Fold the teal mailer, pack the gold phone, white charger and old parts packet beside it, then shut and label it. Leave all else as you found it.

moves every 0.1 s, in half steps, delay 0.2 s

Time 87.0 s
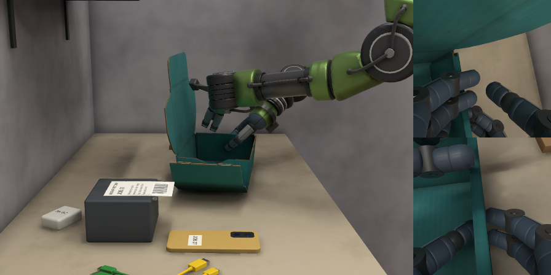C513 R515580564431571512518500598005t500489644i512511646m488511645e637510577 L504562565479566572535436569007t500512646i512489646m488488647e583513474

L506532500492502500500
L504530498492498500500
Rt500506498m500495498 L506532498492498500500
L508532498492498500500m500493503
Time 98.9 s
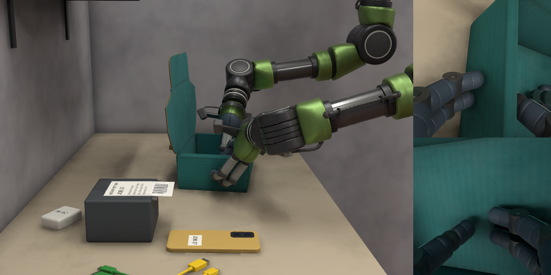C513 R510585539484596476510526596012t500485646i512515646m488514646e604515576 L507580508450573547513453587013t500519645i512493644m488486646e612514466

L498498504458498509500
L500500504454498509500
L500502504454500509500
L500504504452500509500t500480491m500518491
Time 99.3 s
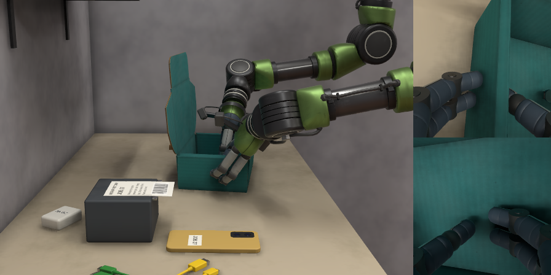C513 R510585539483596476510526596012t500485646i512515646m488514646e604515576 L507580508448579531514472595009t500517643i512492644m488489645e614513464

L500506506452500509500
L500508506450500508500t500483493i500507497
L500508506452500509500t500483493i500510497m500518491
L500508504456500507500
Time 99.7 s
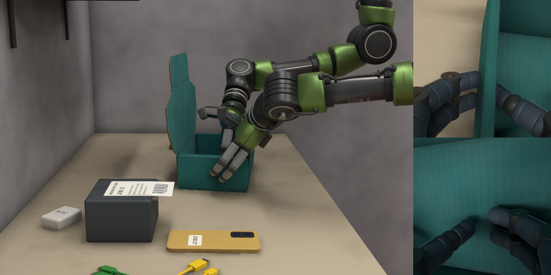C513 R510585539483596476510526596012t500485646i512515646m488514646e604515576 L507580509444582509515499599004t500512642i512491644m488491644e615513461

L500508504466500505500t500485494i500512496
L500506500486500502500
L500502498508500496500t500486495i500514494
L498500496528500493500
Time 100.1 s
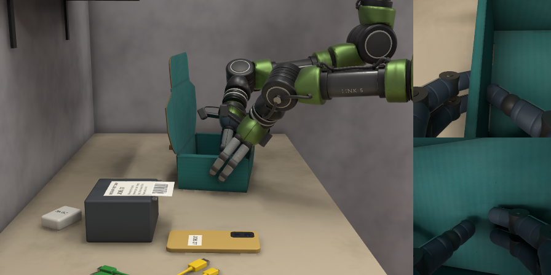C513 R510585539483596476510526596012t500485646i512515646m488514646e604515576 L507581509440580491514522597003t500511641i512489645m488492644e612513458

L498498494540500491500
Rm500533505 L498498494546500491500
L498496494550500494500
Rm500533506 L498496494550500494500t500485493i500512495m500518490
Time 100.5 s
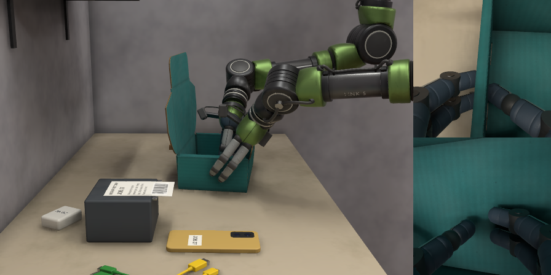C513 R510585539483596476510526596012t500485646i512515646m488514646e604515576 L507580509443582502514507599003t500512643i512491645m488492645e614513459

L498494494550500494500
L498492494550500494500i500509496m500519489
L498492494550500494500
L496490494550500494500
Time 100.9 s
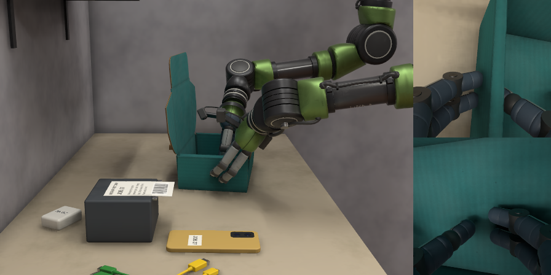C513 R510585539484596476510526596013t500485646i512515646m488514646e604515576 L507580508446581525514480597004t500513644i512493644m488491645e615513462

Rm500532506 L496488494546498495500t500482491i500507497
L496488496534498497500
Lt500481490i500504499
hold
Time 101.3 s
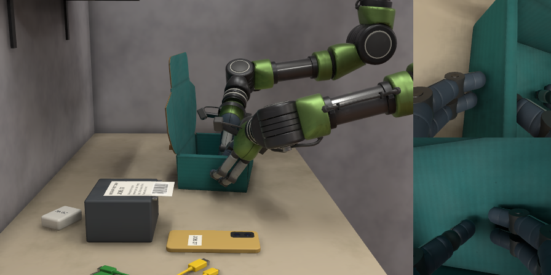C513 R510585539484596476510526596013t500485646i512515646m488514646e604515576 L507580508449574544513456589006t500515645i512495644m488488645e613514465

hold
Li500503499m500524488
hold
R506516504m500531506 L502492500502498500500
R506502504 L502494502492496506500
R504482500500500504500t500503500i500497500m500513505 L504496502478494511500
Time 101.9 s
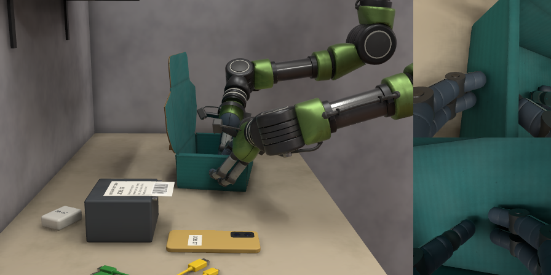C513 R510585539484596476510526596012t500485646i512515646m488514646e604515576 L507580508449572547513452587007t500515645i512495644m488488645e612514466

R500458484490498512500t500504499i500498500m500503501 L504498504467494517500
R493434460477494521500t500510496i500493498m500491497 L508500504461494521500
R480418433467490529500t500516492i500488495m500480492 L510502504459496523500
R467414413461490531500 L508504504457496523500t500480490i500508497m500522489
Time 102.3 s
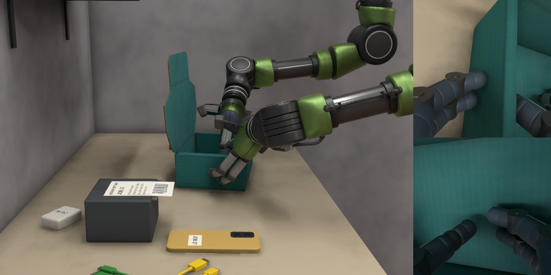C513 R510583539482595475510527596013t500487645i512513646m488522649e606515576 L506579508445574539514462592006t500514644i512495644m488489644e615513465

R453420401459488531500t500507497i500494498m500491497 L506504504457498523500
R445430394459488531500t500490505i500506503m500505503 L504502504459498523500
R449448402459486529500 L502500504471500517500t500483492i500508497m500519490
R459468417461488527500 L502500502484500510500t500488496i500505499m500515493
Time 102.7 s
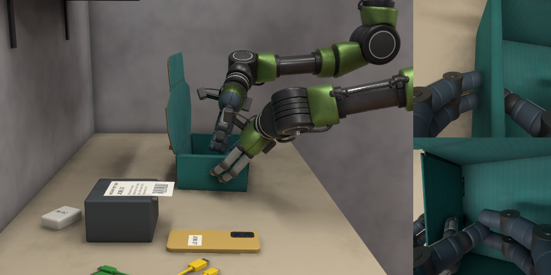C513 R505570526470585456499546589000t500498640i512505643m488506643e606515576 L507580508436574520515487598004t500513643i512492645m488492644e619512461

R474482445471490519500t500496502 Lt500486494i500507497m500516491
R487492470 Lt500484493i500510496m500518491
Lt500481491i500512494m500520489
R500498496 Lt500487495i500508497m500516492
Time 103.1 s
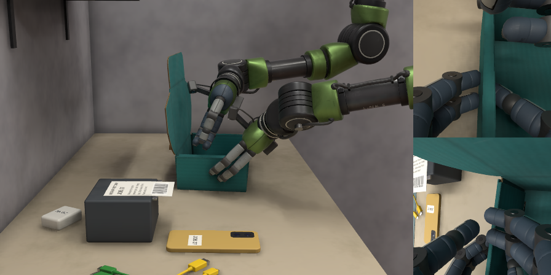C513 R498563512463569438486562577005t500489645i512511646m488511646e599514574 L507580508430571510515500599004t500513644i512491646m488493644e620512458

Lt500489496i500506498m500515493
hold
R502502500 Lt500486494i500509496m500516491
R500512498500496500500 Lt500488495i500507497m500515492
R498524496502494500500
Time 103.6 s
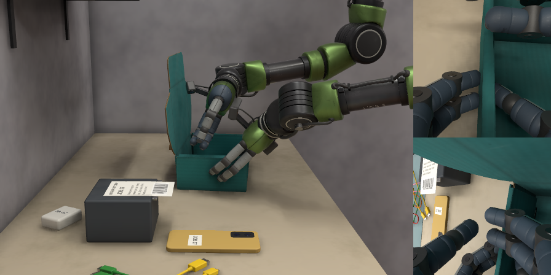C513 R497562510462566435483564575006t500488645i512511646m488511646e597514574 L507580508430571510515500599004t500513644i512491646m488493644e620512458

R498532498506496498500 Lt500487495i500508497
R500534500510500498500 Lt500485493i500510495m500517491
R504532504510502498500 Lt500483492i500512495m500519490
R506532506508502498500m500506503 Lt500484493i500511495m500517491
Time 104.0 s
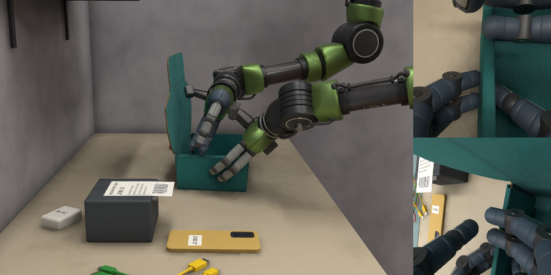C513 R496565510463567435482563575005t500488645i512511646m488510646e595514574 L507580508430571510515500599004t500513644i512491646m488493644e620512458

R508532504506502498500m500510505 Lt500488495i500508496m500515492
R508532504506502498500m500515507 Lt500490496i500507497m500514493
R510532502m500520509 Lt500491497i500506498m500512494
R512532500i500506503m500524510 Lt500492497i500505498
